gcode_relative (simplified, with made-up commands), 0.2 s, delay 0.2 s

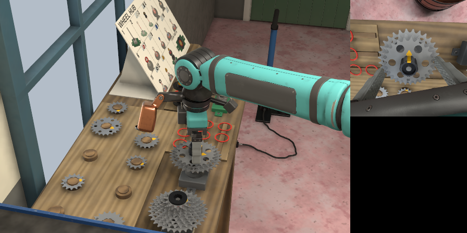R 558 -218 108, 0 0 -100, -36 93 0, 100. Base. Camera 262 747 896, 28 -77 -57, -94 -34 0

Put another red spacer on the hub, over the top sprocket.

G91 G1 X26.0 Y-35.9 Z6.8 A-0.2 B-0.2 C6.5 S48.7
